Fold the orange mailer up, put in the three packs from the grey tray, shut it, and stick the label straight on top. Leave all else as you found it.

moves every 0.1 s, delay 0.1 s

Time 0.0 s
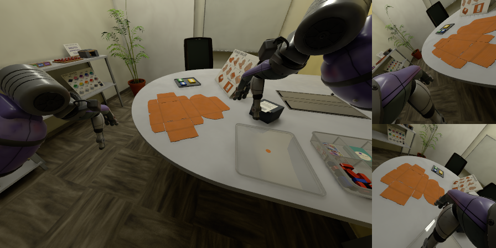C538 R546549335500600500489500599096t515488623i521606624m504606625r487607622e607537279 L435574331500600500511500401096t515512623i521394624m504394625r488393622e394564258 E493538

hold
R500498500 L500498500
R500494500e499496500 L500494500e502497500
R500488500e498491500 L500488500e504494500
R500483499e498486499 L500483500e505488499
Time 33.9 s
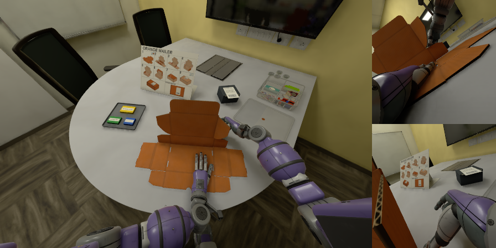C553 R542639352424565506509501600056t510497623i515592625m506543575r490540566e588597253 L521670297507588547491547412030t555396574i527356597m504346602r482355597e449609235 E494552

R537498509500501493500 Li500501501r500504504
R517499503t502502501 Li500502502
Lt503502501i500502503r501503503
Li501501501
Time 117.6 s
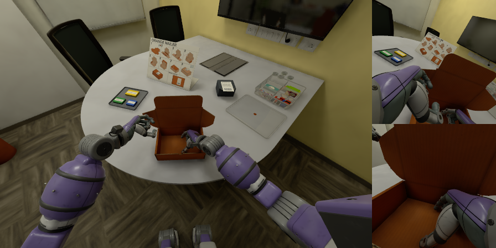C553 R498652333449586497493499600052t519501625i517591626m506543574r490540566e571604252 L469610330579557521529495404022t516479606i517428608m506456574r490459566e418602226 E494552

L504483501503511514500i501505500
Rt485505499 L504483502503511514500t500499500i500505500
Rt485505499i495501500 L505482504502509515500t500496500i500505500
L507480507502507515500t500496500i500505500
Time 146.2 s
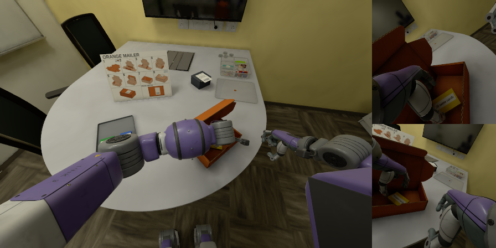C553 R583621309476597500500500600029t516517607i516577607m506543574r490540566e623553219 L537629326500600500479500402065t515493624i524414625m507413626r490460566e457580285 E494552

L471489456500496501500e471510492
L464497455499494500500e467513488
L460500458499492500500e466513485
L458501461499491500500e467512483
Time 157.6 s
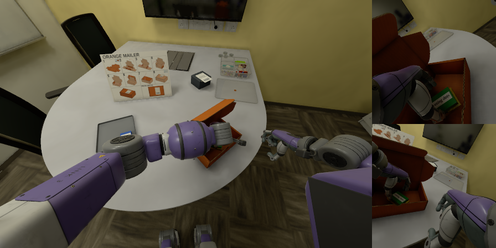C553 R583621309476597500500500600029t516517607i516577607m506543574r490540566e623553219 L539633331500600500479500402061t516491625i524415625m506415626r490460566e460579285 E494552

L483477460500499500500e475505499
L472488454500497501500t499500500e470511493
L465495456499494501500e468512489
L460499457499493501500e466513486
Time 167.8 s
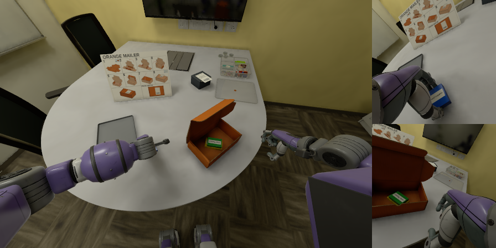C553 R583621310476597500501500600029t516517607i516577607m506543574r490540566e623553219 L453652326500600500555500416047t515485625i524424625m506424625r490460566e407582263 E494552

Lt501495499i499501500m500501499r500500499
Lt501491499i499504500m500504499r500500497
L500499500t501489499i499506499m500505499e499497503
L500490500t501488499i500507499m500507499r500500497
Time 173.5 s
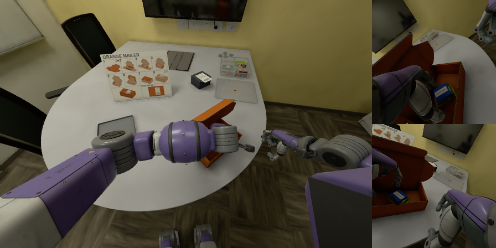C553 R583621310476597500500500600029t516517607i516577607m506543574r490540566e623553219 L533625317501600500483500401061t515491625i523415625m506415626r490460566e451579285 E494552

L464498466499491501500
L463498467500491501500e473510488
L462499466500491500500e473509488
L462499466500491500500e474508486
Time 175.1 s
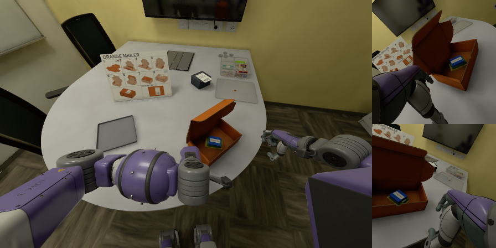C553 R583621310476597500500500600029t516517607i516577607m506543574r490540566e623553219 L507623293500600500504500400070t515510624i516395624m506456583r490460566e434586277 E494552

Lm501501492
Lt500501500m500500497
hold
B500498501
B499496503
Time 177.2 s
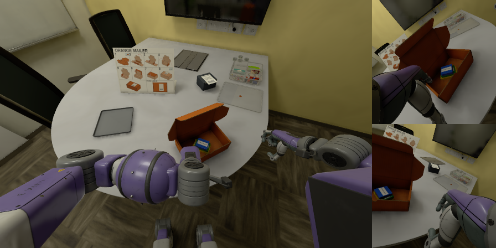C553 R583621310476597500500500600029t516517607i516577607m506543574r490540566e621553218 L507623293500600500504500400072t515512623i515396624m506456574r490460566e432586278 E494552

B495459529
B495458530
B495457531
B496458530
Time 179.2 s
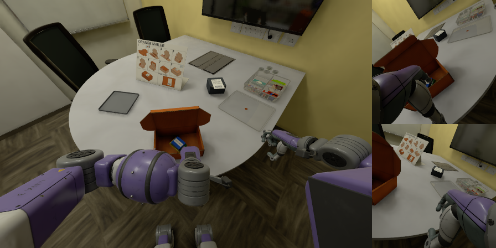C553 R583621310476597500500500600029t516517607i516577607m506543574r490540566e622553219 L507623293500600500504500400072t515512623i515396624m506456574r490460566e433586277 E494552

B499493505
hold
hold
hold
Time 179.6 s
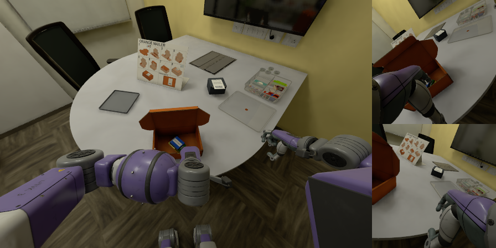C553 R583621310476597500500500600029t516517607i516577607m506543574r490540566e622553219 L507623293500600500504500400072t515512623i515396624m506456574r490460566e434586277 E494552

hold
Le501512487
Le502523476
Le504526470
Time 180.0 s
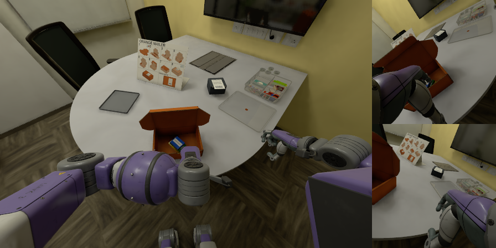C553 R583621310476597500501500600029t516517607i516577607m506543574r490540566e623553219 L507623293500600500504500400072t515512623i515396624m506456574r490460566e434590272 E494552

Le506525469
Le508523468
Le510521468
Le509516473
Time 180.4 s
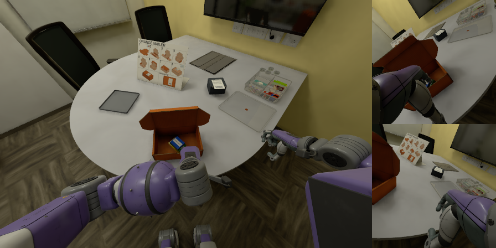C553 R583621310476597500500500600029t516517607i516577607m506543574r490540566e623553219 L507623293500600499504499400072t515512623i515396624m506456574r490460566e437600259 E494552

hold
hold
R497500503 L497500501t500498501i500501500
R484498518500499503500 L479499505500499498500t500492501i500506501
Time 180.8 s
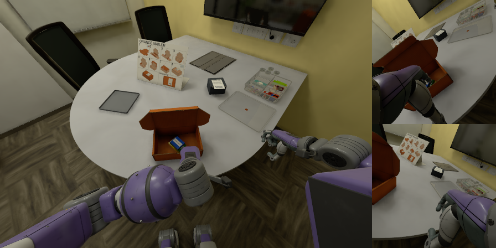C553 R582621310476597500501500600029t516517607i516577607m506543574r490540566e623553219 L507623293500600500504500400070t515512623i515397625m506456574r490460566e438602256 E494552

R472497532500498506500 L462498509500499495500t500487501i500510501
R472496533500498505500e507479554 L460499510501499495500t500488501i500509500
R479497525500498504500e504476545 L470499508501499496500t500490497i500506498
R486498518500499503500 L478499506t500490490i500507490
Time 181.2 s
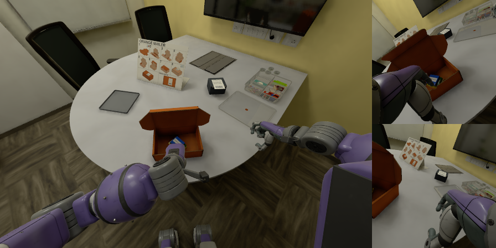C553 R572620321470595499497500600029t516517607i516577607m506543574r490540566e626546238 L493622296506600501506500400049t515497624i515410626m506456574r490460566e423599251 E494552

R488498517500500503500 L480499504500500498500t500488483i500511483
R483498521500499504500 L475499506500500497500t501491486i501510485
R473497530501498505500e482554512 L463499509500499496500t500496492i500503492e460481486
R465496539501497507500e473559523 L453499512500498495500t500500499i500499500e451472482
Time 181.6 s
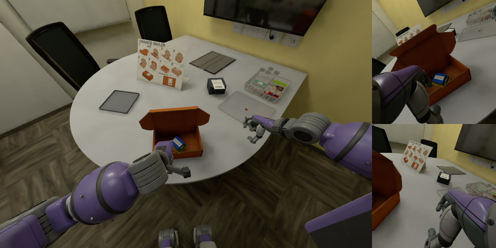C553 R565619331465594499496500600029t516517607i516577607m506543574r490540566e621558244 L482622299510600501506500400030t516484608i516422609m506456574r490460566e411594247 E494552

R460495544500497508500 L447498513501498494500t500496499i500503500m500500499r500500499
R461494545500497507500 L447498513501499493500t499500500i500500499m500501500r500500501
R462494543501498507500 L448498512500499494500t500498500i500503499m500500499r500500499
R461495540501498507500 L449498515500499494500t500501500i500499499m500500501r500500501
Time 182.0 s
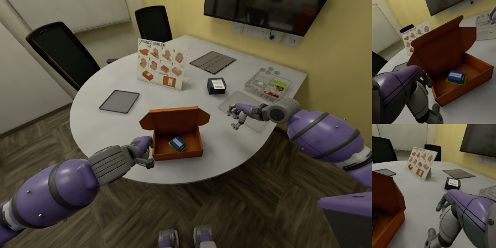C553 R548617349455589497492499600029t516517607i516577607m506543574r490540566e607576259 L461621305518598501508500400028t516483607i516423608m506457574r490460566e391578237 E494552

R458496530501498505500 L455497519501499493500
R459497519501499503500 L461496526502499492500
R474498508 L471495536502499491500
L479495544502500490500e499493514
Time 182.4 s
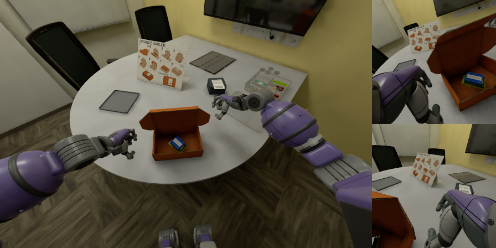C553 R534615357450587496490498599029t516517607i516577607m506543574r490540566e598581268 L446620313527596503509500400029t516483607i516422608m506456574r490460566e384567233 E494552

R501500500 L483494549502500490500
L483494551502500490500
L484494550502500489500
L489494546502500490500
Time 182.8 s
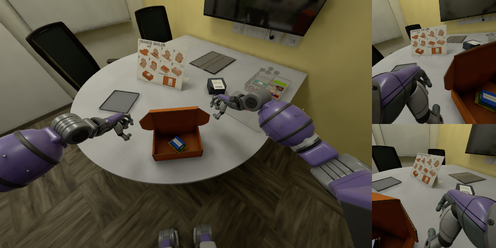C553 R533616357450587497490498600029t516517607i516577607m506543574r490540566e596582269 L439617336543590505509501400029t516483607i516422608m506456575r490460566e386567243 E494552

L505496535502499493500
L518498524501499495500
L515500511
hold
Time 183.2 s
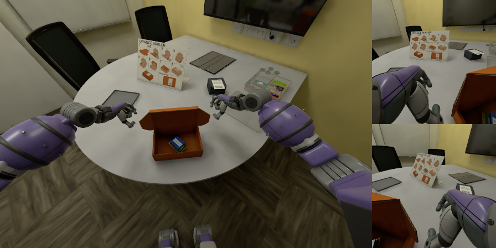C553 R533616357450587497490498600029t516517607i516577607m506543574r490540566e596582269 L442616347550586506510501400029t516483607i516422608m506456575r490460566e390570250 E494552

hold
L500500499
hold
hold
hold
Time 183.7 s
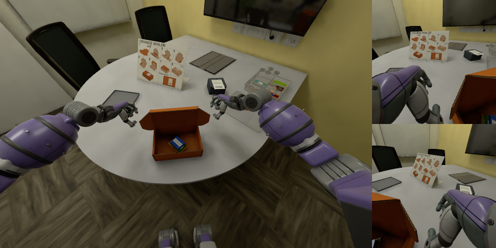C553 R533616357450587497490498600029t516517607i516577607m506543574r490540566e596582269 L443616347550586507510502401029t516483607i516422608m506456575r490460566e391571251 E494552

R501500501 L501500499
hold
hold
hold
R492500499 L507500501
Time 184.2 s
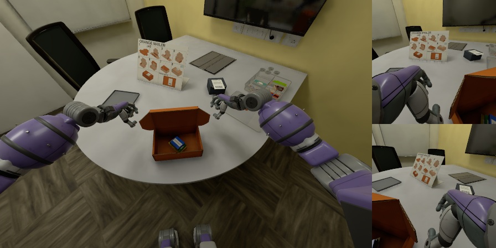C553 R534616358450587497490498600029t516517607i516577607m506543574r490540566e596582269 L443616347550586507510502401029t516483607i516422608m506456575r490460566e391571251 E494552

R484500497499499500500 L514500501
R481501493499497500500 L518501499499502500500
R485501490500496500500 L516502495499504500500
R486502487500495500500 L516501492500505500500
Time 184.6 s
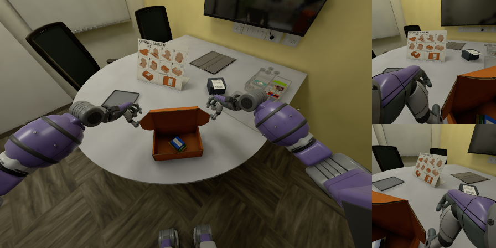C553 R528616356450587495488499599029t516517607i516577607m506543574r490540566e594583270 L448616347550587505509501400029t516483607i516422608m506456575r490460566e392573252 E494552

R485501486500494500500 L517501491500506500500
R484500487500494500500 L517500493500506500500
R482500489500494500500 L518500494500507500500t500500499
R482497492502492500500 L518497496503508501500
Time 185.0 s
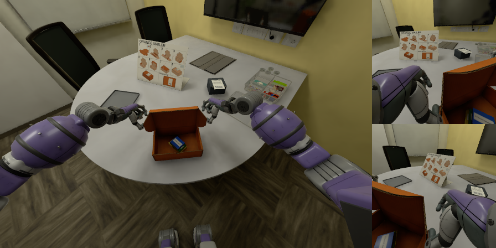C553 R522616350451587491480499598029t516516607i516577607m506543574r490540566e594584269 L455616343550587501500501400029t515483607i516422608m506456575r490460566e393574253 E494552

R482494494505490500500 L518494498505510501500t501500500
R486493496506489500500 L515493500506511501500t502501500
R489496497505489500500 L512495500505511501500
R492498498505489500500 L509498499505511501500t503501500
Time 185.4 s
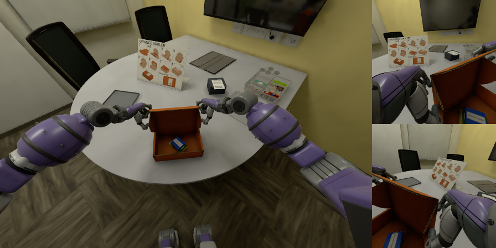C553 R515614348453588490464492593029t515517607i516577607m506543574r490540566e592584271 L462614342548587499484508402029t515484607i516422608m506456575r490460566e395574255 E494552

R492499496505489500500 L508499498505511501500
R496501492506491500500t502500499 L506501494506508502500t503500500e496497499
R499504487506494500500 L504504488506506502500
R500507481506497500500 L504507481506503501500
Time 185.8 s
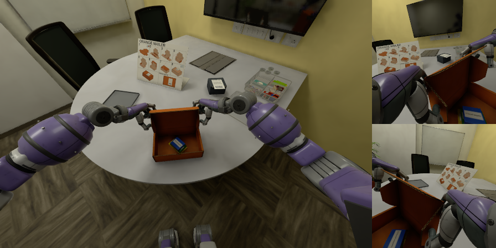C553 R514614345455589491453485587028t516517607i516577607m506543574r490540566e593584270 L464614340546589500471515405030t517484607i516422608m506457574r490460566e393572254 E494552

R500509478506499501500 L504509478505501500500
R500513477505500501500 L504513477505500500500
R500515478505500500500m501501501 L504515479505500501500
R501517478506500500500t501499500 L504517479506500501500
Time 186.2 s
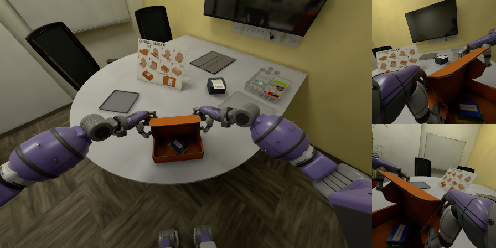C553 R514618338454589497452478585028t516517606i516577607m506543573r490540566e597585264 L465618333546589507470522407029t517484607i516422608m506457574r490460566e391573248 E494552

R501518479506500501500 L504519480506500501500
R501520481506500501500m500501502 L504520481506500501500
R500520483505500500500t501499500 L503519483505500501500t500500499
R500514489503500500500 L503514489503500500500i500501500
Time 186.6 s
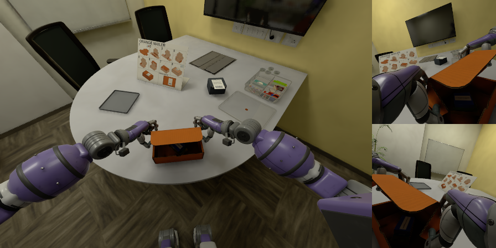C553 R515625330453588506453469582030t516516607i516579607m507544574r490540566e600587253 L466625325545588515470531410030t517484607i516421608m506457574r490460566e391578238 E494552

R499507495m499500501 L502507495m500500501
hold
R499502499i500498500 Li500502500
R500501499 Lm500500501
R507497502
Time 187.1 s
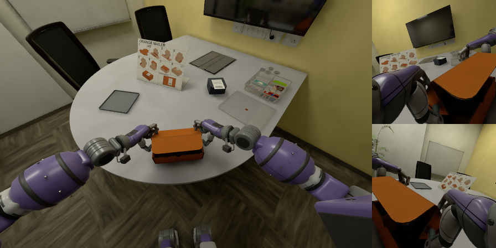C553 R515627329453588507453468582030t516516607i516578607m506544574r490540566e600588251 L466627324545588516470532410029t516483607i516422607m506457574r490460566e391578237 E494552

R515493505t501496503i499501505 Li500503500
R524493509497502501500t501489511i499509513
R527499510493503502500t499488515i499514516m500500499 Lt500501500m501499501
R520502510488505503500t499491512i500510511 Lm500499500
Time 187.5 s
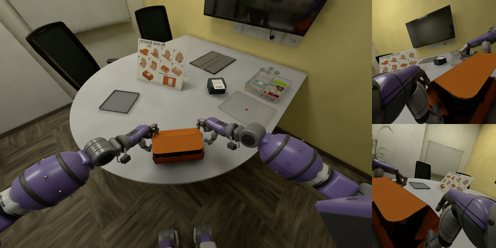C553 R520625330452588506453469583037t517511612i515582615m506544575r490540566e604584252 L466627324545588516470532410029t516483607i516422608m506457575r490460566e391578237 E494552

R509504510484507505500t501497506
R502504509482508505500t500499502 Lm500500499
R502505509482508505500
R502504509482508505500t499499500
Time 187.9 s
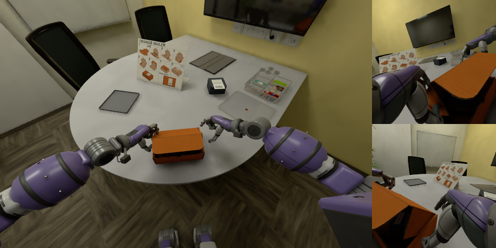C553 R525626334446584491464487592050t517503624i515592625m506544574r490540566e604582257 L466627324545588516470532410030t516484607i516422608m506456575r490460566e391578237 E494552

R501504510482509506500t499499500
R502505509482509505500
R502505509482508505500
R502505509482508505500
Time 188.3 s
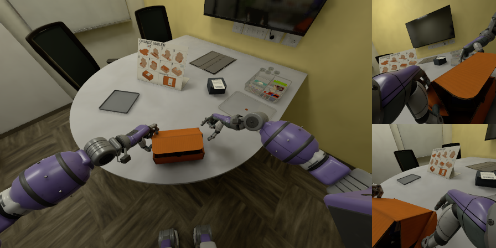C553 R526627337439576479474506596051t515502624i515592626m506544574r490540566e601583260 L466627324545588516470532410030t516484607i516422608m507456574r490460566e391578237 E494552

R501505509482508505500 Lt501500500
R501505508483508505500 Li500503500
R501505509483508506500
R502506508482508505500
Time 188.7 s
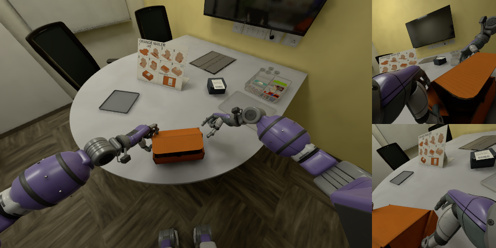C553 R526629341429562467485532593051t515502624i515592626m506544574r490540566e596584267 L466627324545588516470532410030t516484607i516423608m507456574r490460566e391578237 E494552

R502505508482508505500
R502505508482508505500
R501506508482508505500
R501505508483508505500
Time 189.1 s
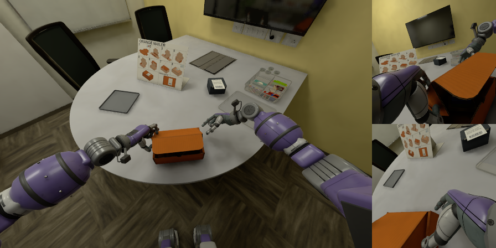C553 R526631343421549462491552585051t515502624i515592626m506544574r490540566e592585271 L466627324545588516470532410030t516484607i516423608m507456574r490460566e391578237 E494552

R501505507483509505500 Li501502499
R502505507482509505500
R502505507482508505500
R502506508482508506500 Li500502500
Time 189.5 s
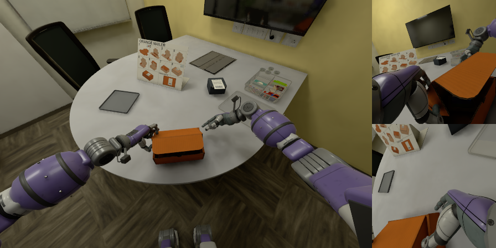C553 R527632347413530462496573568051t515502624i515592626m506544574r490540566e586585277 L466627324545588516470532410030t516484607i517423607m507456574r490460566e391578237 E494552

R499506507484508505500
R489504503489505503500
R478502498 Lt501499499
R472501496499500500500e494502501
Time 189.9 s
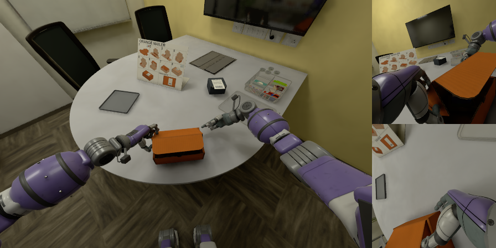C553 R524634349408517465496585553051t515502624i515592626m506544574r490540566e581585280 L466627323545588516470532410030t516484607i516423607m507456574r490460566e391578237 E494552

R472501495 Li499502500
R484501494501500500500
R493502492502500500500 L499500500
R501501495 L493494501t500501500
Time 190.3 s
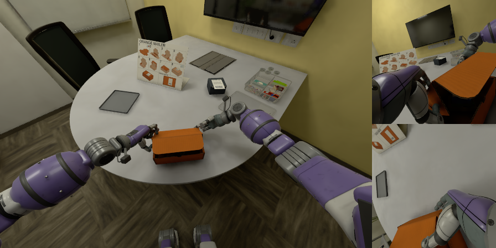C553 R515634346408518465496585553051t515502624i515592626m506544574r490540566e580587279 L466627324545588516470532410029t516483606i516423607m507456574r490460566e391578237 E494552

R501499498 L487486502499499501500t500497500i500501500
L485475502495495502500t500495500
L487467500491490504500i500499500
Rt498501500 L491464498489487505500
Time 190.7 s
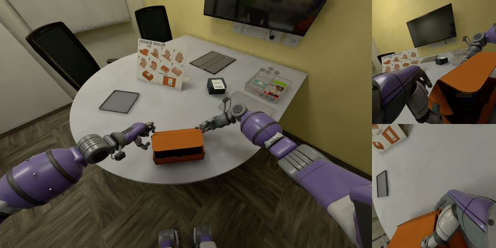C553 R515634346408518465496584554051t516501624i515592626m506544574r490540566e581587278 L462622324543589514472529408026t516480606i516424607m507456574r490460566e389574237 E494552

L495465497490486506500t500498500i500499500
L506472495493486507500
Rt497501500 L518481493498486509500
L530489492502487511500
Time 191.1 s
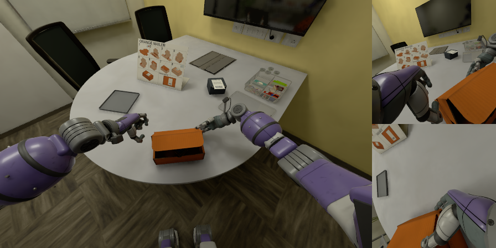C553 R515634346408518465496584554051t516501624i515592626m506544574r490540566e581587278 L461607322532594510491514401023t516477606i516423607m507456574r490460566e391577241 E494552

L537493491506487512500t500501499i500503499r500500499
L541496489508488512500t501494498i502510497m500500497r500500497e547537524
L540499488510490510500t501499500i501504500m500501500r500500499e548532519
L539503486512493508500t500498501i500504502r500500501e544528508
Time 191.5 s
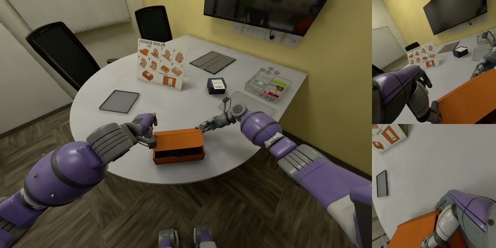C553 R515634346408518465496584554051t516501624i515592626m506544574r490540566e581587278 L475605319514596523506523403017t517474605i517429606m507456573r490460564e409591250 E494552

Rt496501501 L538507484515495507500t500500501i500503502m500500502e539526497
L537509484518497505500i500504500e532521490
L535511484519498504500t501498500i501505500
Rt497502500 L534511484519499504500t501497500i501505500
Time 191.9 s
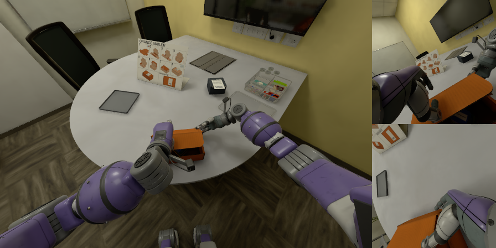C553 R515634346408518465496584554052t515501625i515592626m506544574r490540566e581587278 L490607313504590544510544411015t517474606i517432608m507456575r490460566e423600247 E494552

L535512483519499504500i500505500
L535511484519499504500t500497500i500505500e527512490
Rt498503499 L534511485519500503500t500497500i501505500
L522507491513500502500t500497500i501505500
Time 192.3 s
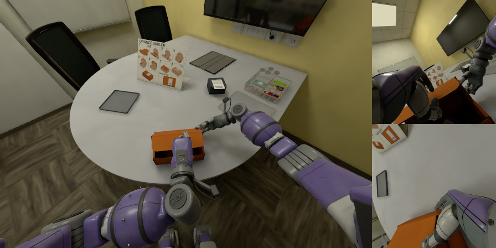C553 R515634346408518465496584554052t515501625i515592626m506544574r490540566e581587278 L504611307499575567508566426008t518470606i518439608m507456575r490460566e434606242 E494552

R500501500501500500500 Lt500497500i501505500
Lt500497500i500505500
Lt500497500i500505500
Lt500497500i500505500
